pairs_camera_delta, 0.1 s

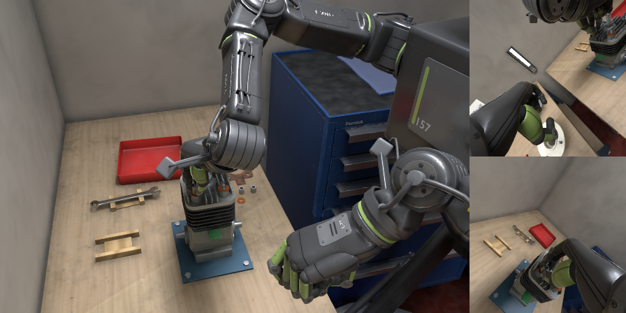R -73 55 794, -9 70 71, -45 -66 60, 4, tips 14 37 124, 24 55 125, 6 56 125, -10 43 56, -22 42 51. L 102 177 572, 0 82 57, 100 1 -1, 18, tips 17 -23 106, 17 -70 108, 6 -44 74, -10 -40 66, -21 -39 60. Base. Camera 706, 0 -82 -57

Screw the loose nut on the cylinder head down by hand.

R: position x=+0 y=+0 z=+1 rotation rx=+1.0 ry=+12.1 rz=+8.6 grip=-4 thumb thumb_x=+3 thumb_y=+12 thumb_z=-4 index index_x=-2 index_y=-7 index_z=-2 middle middle_x=+0 middle_y=-4 middle_z=-2 ring ring_x=+0 ring_y=+0 ring_z=+0 little little_x=+0 little_y=+0 little_z=+0 | L: position x=-1 y=-1 z=+1 rotation rx=-0.1 ry=+0.0 rz=+0.0 grip=+1 thumb thumb_x=+0 thumb_y=+1 thumb_z=+0 index index_x=+0 index_y=+0 index_z=+0 middle middle_x=+0 middle_y=+0 middle_z=+0 little little_x=+0 little_y=+0 little_z=+0 | base forward=+0 left=+0 turn_left=+0.0
